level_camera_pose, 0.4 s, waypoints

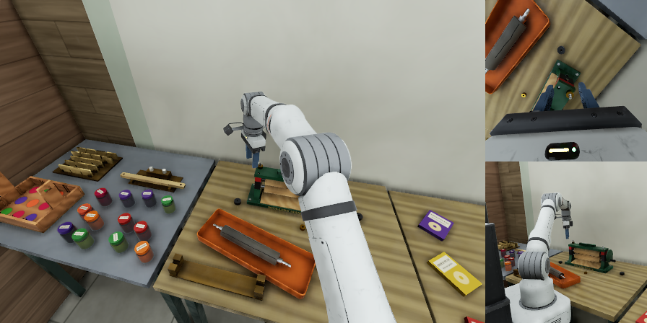R 35 521 648, 0 100 0, -36 0 93, 49. Camera 728, 0 63 78, 100 0 0
R509630412500600500464500593049

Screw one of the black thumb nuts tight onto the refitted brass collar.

R499637406500600500405500531049
